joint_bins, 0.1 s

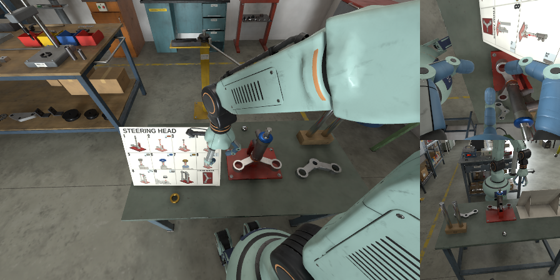R joints -17 -3 126 -4 49 67, 314 94 258, -1 -1 -100, 68 -73 0, 50, tips 0 -34 136, 28 16 135, -28 16 135. Torso joints 255. Base. Camera 45 192 734, 57 -14 -81, -24 -97 0

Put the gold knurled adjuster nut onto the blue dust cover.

115 138 127 125 122 126 93 128 128 127 128 128 128 128 128 128 128 128 128 128
